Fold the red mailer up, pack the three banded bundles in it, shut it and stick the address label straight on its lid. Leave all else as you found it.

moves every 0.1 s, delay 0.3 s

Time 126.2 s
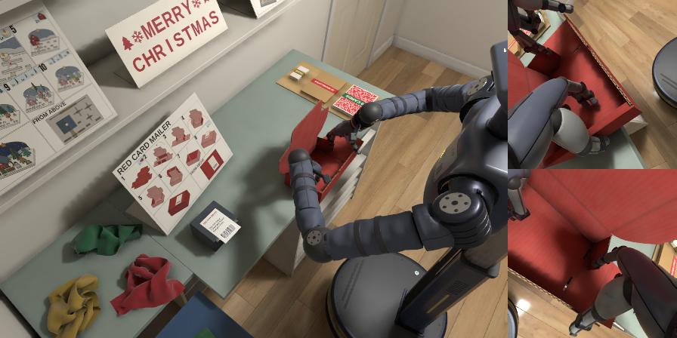C552 R589777490525597493420524555096t516488623i519598626m508609625r490540566l479539560e666741517 L552786451490599488436485425052t516489624i524421625m506421625r490460566l478461559e546727363

R498476503499492497500i493496500 L501509501t499493501
R502472505501489502500m509498500
R512480512501485505500i494497500 L500511500t499492500i499502501m500501500
R522490519500482507500m509498500 Lt500485499i499506501m500505500r500500498l500500499
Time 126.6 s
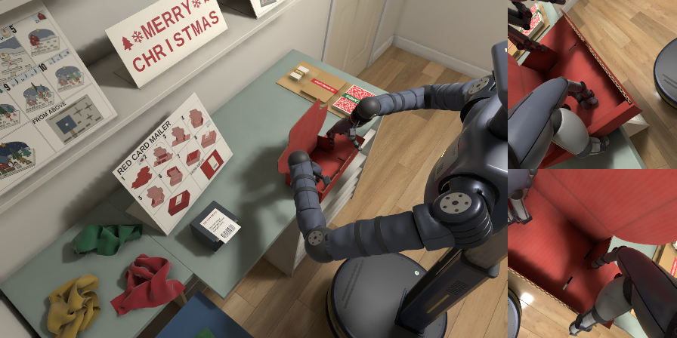C552 R589773490530595491420530552096t516488623i519598626m507609625r490540566l479539560e664739519 L553788452491599490436486425053t515489624i524421624m506421625r490460566l479460559e547728363

R529497523499481508500i495499499 Lt500477497i499510500m500508499r500500497l500500497
R530499524498481508500i496500499m508498499 Lt501475496i498512500m500509499
R530501523498481508500i496501499m507498499 Lt501483498i498508500m500504499r500500497
R529503520499482507500i497501500m506497499 Lt501492500i498502501m500499501r500500497l501499498
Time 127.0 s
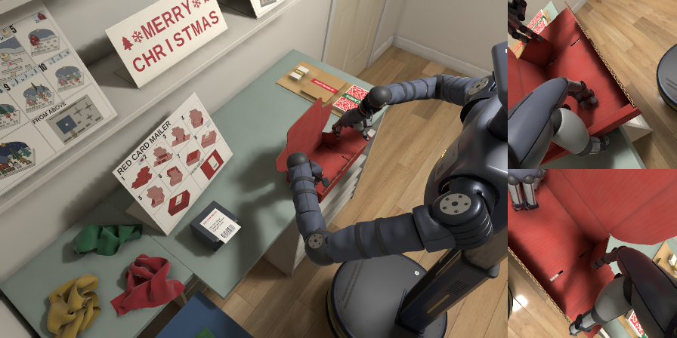C552 R596768496526596497409526533096t516488623i519596627m508608625r490540566l479539560e673732524 L553787452493600493435490424049t516487624i525421624m506424624r490460565l479460559e547729362

R529505513499483506500i497501500m505497500 Lt501496500i500497502m500499501l501499498
R529507507498484504500i498501500m504495500 Lt500498500i500496502m500500501r500500497l501499498
R528509500499485503500i498503499m503493501 Lt501499500m500499502r500500497l500500498
R527512494499486502500i499503499m502491502 Lt501499500i501493502m500498502r500500497
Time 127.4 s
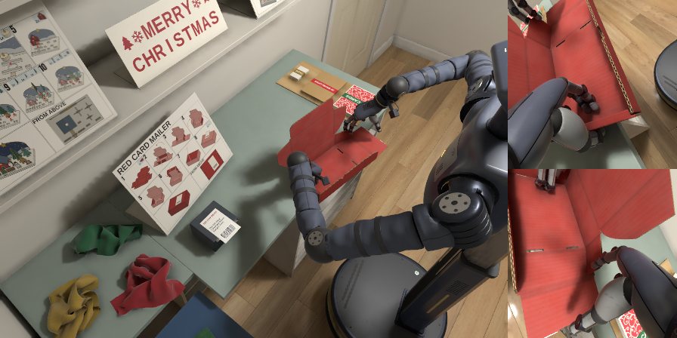C552 R609769505517599501402517506096t516488623i519595627m511610624r490540566l479539560e698711530 L553789453491599490435487425028t515476623i523435623m506430623r490459562l479460555e547729363

R527514490499486501500i502505499m499492502 Lt501500500m500497502r500500498l500501499
R526513488499486501500i504509498m496498501 Lt500499500i501496501m500499501r500500501l500501501
R526513487500486501500i504510498m495499501 Lr500501502l500501502
R524513488500487501500i503508498m497500500 Lr500501503l500501503
